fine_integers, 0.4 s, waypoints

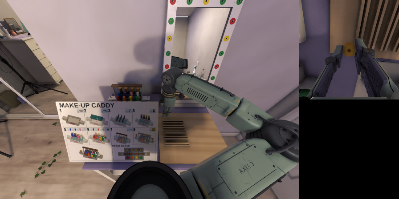R 616 -93 80, -1 0 -100, -99 -12 1, 23. Base. Camera 238 1 554, 72 0 -70, 1 -100 0
61619,-9340,7968,23485,-20764,-25,2312,0,0,0

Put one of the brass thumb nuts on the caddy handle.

71189,2297,9809,23254,-21181,-4,1613,-5,10,0
